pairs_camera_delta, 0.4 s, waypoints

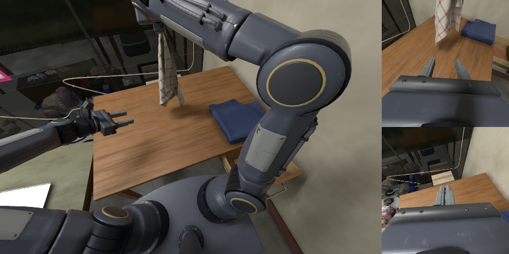R -104 -356 481, -11 -40 91, 99 -11 7, 3. L -287 -44 633, 63 -26 73, 70 60 -39, 51. Base. Head -17 57. Camera 1505, 0 -54 -84

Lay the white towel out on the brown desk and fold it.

R: position x=+10 y=-23 z=+18 rotation rx=+0.8 ry=+7.2 rz=+11.1 grip=+2 | L: position x=+30 y=-9 z=+10 rotation rx=-2.0 ry=-1.8 rz=+0.6 | base forward=+0 left=+0 turn_left=+0.0
